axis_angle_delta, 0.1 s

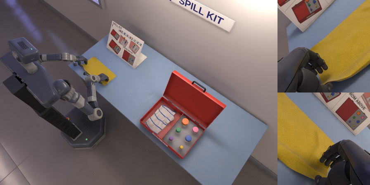R 420 -113 856, 0 0 -100, 99 13 0, 31, tips 15 24 124, 21 69 125, 4 70 125, -13 70 122, -28 72 109. L 423 176 857, 0 0 -100, -99 15 0, 31, tips 15 -24 124, 21 -70 125, 4 -69 125, -13 -70 122, -28 -71 109. Base. Camera 13 -1032 2393, 31 33 -89, 67 -74 -4

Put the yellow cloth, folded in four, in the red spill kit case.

right position: -1.2 0.0 2.9; rotation: -0.02 0.08 1.00 0.5; gripper: 5.0; thumb: 0.0 -1.3 0.0; index: 0.0 1.3 0.0; middle: 0.0 1.3 0.0; ring: 0.0 1.2 0.0; little: 0.0 1.3 0.0
left position: -1.2 -0.1 3.1; rotation: -0.03 0.07 -1.00 0.5; gripper: 5.0; thumb: 0.0 1.2 0.0; index: 0.0 -1.3 0.0; middle: 0.0 -1.3 0.0; ring: 0.0 -1.2 0.0; little: 0.0 -1.2 0.0
base: 0.0 0.0 0.0
